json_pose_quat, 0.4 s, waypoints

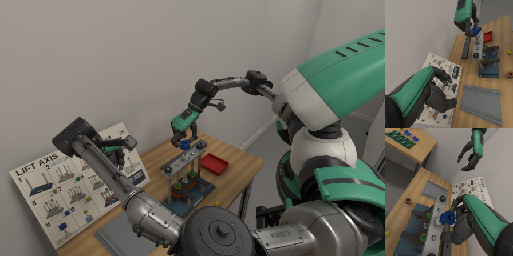R 464 -76 1030, 0 -2 -100, 63 78 -1, 19, tips 17 23 107, 17 69 108, 6 45 63, -10 42 56, -22 42 51. L 602 159 1066, 2 -1 -100, -25 97 -1, 40, tips 15 -20 124, 24 -74 125, 7 -75 125, -10 -40 66, -21 -39 59. Base. Camera 273 554 1498, 22 -83 -51, -97 -26 1
{"right": {"position": [0.464, -0.076, 1.030], "rotation": [0.004, 0.335, 0.942, -0.008], "gripper": 0.019, "thumb": [0.017, 0.023, 0.107], "index": [0.017, 0.069, 0.108], "middle": [0.006, 0.045, 0.063], "ring": [-0.010, 0.042, 0.056], "little": [-0.022, 0.042, 0.051]}, "left": {"position": [0.602, 0.159, 1.066], "rotation": [0.007, -0.128, 0.992, -0.004], "gripper": 0.040, "thumb": [0.015, -0.020, 0.124], "index": [0.024, -0.074, 0.125], "middle": [0.007, -0.075, 0.125], "ring": [-0.010, -0.040, 0.066], "little": [-0.021, -0.039, 0.059]}, "base": [0.000, 0.000, 0.000]}

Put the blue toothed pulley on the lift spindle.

{"right": {"position": [0.465, -0.076, 1.019], "rotation": [0.001, 0.332, 0.943, -0.007], "gripper": 0.003, "thumb": [0.018, 0.032, 0.103], "index": [0.018, 0.059, 0.104], "little": [-0.021, 0.041, 0.052]}, "left": {"gripper": 0.039}}
